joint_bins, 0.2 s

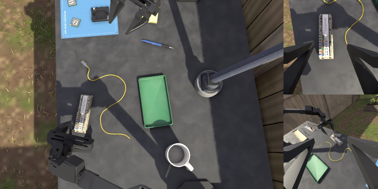R joints 53 -19 121 10 9 -178, 324 -113 1116, 54 76 -35, 75 -63 -21, 66. L joints 22 32 80 40 67 83, 485 167 898, -13 -59 -80, -97 22 -1, 66. Camera 258 243 1836, 0 -20 -98, -100 0 0

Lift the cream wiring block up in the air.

128 128 128 128 128 128 255 129 133 127 128 125 125 255
